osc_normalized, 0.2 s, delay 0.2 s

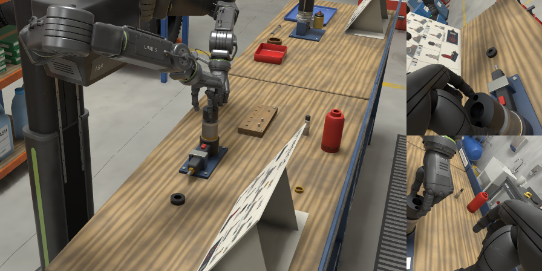R 436 -2 250, 3 17 -98, 46 87 17, 38, tips 12 5 104, 13 73 106, 6 36 62, -8 34 55, -18 33 50. L 379 132 156, -3 -1 -100, -44 90 1, 28, tips 13 -11 105, 13 -65 105, 6 -37 53, -8 -35 47, -18 -35 43. Base. Camera 1070 -1224 920, -41 77 -49, 87 48 4

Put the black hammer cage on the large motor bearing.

[0.000, 0.000, 0.000, 0.000, 0.000, 0.000, 0.06, 0.000, 0.000, 0.000, 0.000, 0.000, 0.000, 0.000, 0.000, 0.000, 0.000, 0.000, 0.000, 0.000, 0.000, 0.000, 0.001, -0.002, 0.065, -0.001, 0.000, -0.011, 0.19, 0.000, 0.021, 0.000, 0.000, -0.015, 0.000, 0.000, 0.000, 0.000, 0.000, 0.000, 0.000, 0.000, 0.000, 0.000, 0.000, 0.000, 0.000]
